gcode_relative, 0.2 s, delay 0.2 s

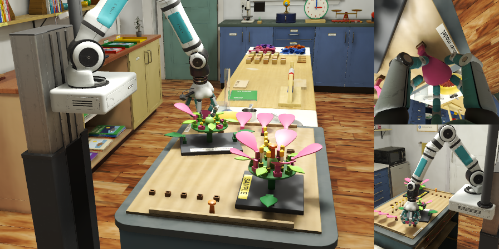R 412 309 77, 0 25 -97, 0 97 25, 64, tips 0 -40 147, 38 -13 147, 24 33 147, -24 32 146, -39 -12 146. Base. Camera 770 -1396 634, -23 92 -33, 97 23 -3

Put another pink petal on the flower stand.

G91 G1 X0.3 Y0.2 Z2.2 A0.0 B0.0 C0.0 S55.6
M100 (thumb) 0.0 -2.1 -1.0
M100 (index) 0.6 -0.4 -0.8
M100 (ring) 0.0 -0.5 -0.8
M100 (little) 0.6 0.3 -0.9
